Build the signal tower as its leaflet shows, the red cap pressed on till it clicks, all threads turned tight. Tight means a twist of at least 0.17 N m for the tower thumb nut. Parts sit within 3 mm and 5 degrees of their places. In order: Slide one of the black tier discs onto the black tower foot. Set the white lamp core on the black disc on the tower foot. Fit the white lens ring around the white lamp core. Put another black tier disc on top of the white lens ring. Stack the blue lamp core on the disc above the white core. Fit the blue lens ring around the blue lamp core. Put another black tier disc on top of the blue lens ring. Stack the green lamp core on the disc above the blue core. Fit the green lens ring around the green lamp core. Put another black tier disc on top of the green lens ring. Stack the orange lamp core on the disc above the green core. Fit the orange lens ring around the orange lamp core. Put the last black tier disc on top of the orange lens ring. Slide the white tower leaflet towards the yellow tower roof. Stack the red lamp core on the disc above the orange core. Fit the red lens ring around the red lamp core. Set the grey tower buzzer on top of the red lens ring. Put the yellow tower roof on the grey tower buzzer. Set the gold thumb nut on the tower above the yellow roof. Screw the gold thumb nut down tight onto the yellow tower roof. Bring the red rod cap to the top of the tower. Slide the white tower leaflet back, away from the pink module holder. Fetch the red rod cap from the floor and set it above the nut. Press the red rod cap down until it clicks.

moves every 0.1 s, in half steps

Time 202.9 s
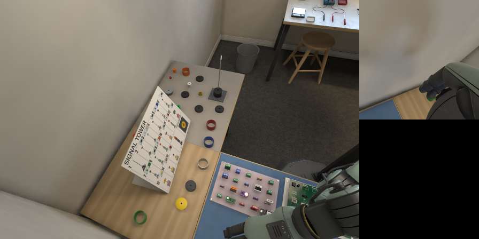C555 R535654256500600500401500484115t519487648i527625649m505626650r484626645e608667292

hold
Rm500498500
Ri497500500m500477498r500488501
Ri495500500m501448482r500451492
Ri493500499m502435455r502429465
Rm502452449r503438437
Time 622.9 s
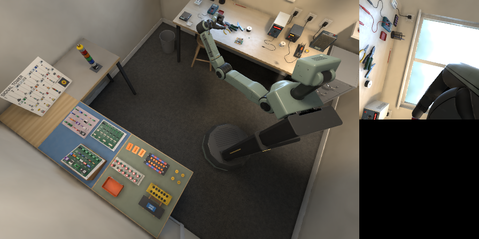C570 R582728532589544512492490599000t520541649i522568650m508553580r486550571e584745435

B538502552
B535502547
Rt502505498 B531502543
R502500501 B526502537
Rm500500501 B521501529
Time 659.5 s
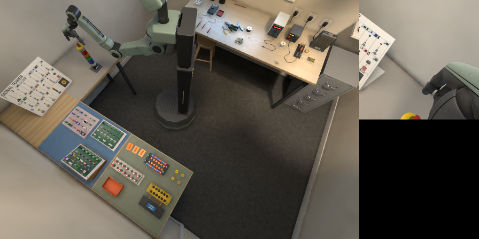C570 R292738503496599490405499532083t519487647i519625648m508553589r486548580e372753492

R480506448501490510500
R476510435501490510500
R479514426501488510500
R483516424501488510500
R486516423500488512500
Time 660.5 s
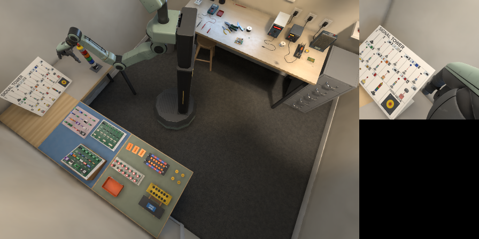C570 R284746465481598489402482511083t519487647i519625648m508553589r486548580e376766471

R505518426499488508500
R508518434499490506500
R508514448499492504500
R506510461499492504500
R503506479
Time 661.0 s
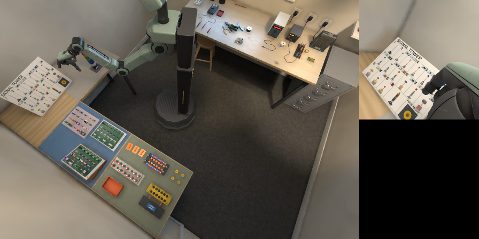C570 R285750447476596487403476502083t520487647i519625648m508553589r486548580e380772464

hold
hold
hold
hold
hold
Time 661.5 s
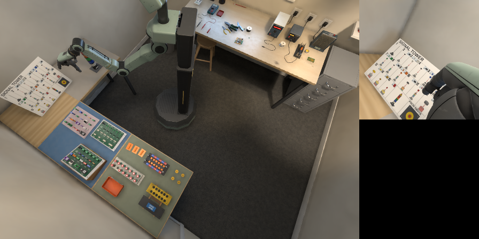C570 R285751446476596486403475501083t520487647i519625648m508553589r486548580e380772463

hold
hold
hold
hold
hold
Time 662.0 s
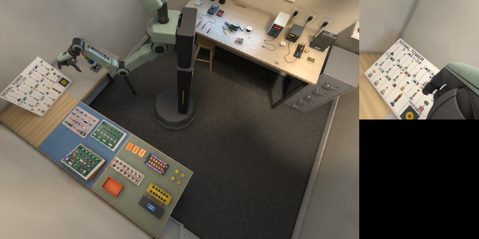C570 R285751446476596486403475501083t520487647i519625648m508553589r486548580e380772463

done
